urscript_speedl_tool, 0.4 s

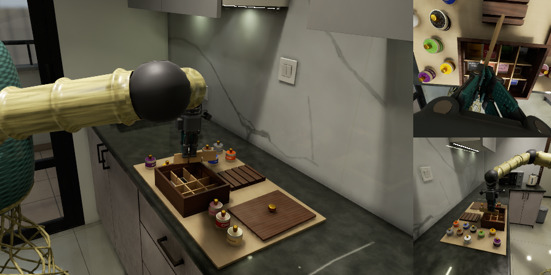R -48 506 1046, -4 100 -2, 33 0 -94, 3. Base. Camera 656, 1 39 92, 100 -3 0

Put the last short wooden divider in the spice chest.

speedl(in_tool([-0.089, 0.007, 0.024, 0.00, -0.02, -0.45]), a=5)
rq_move(255)
set_base([0.000, 0.000, 0.000])
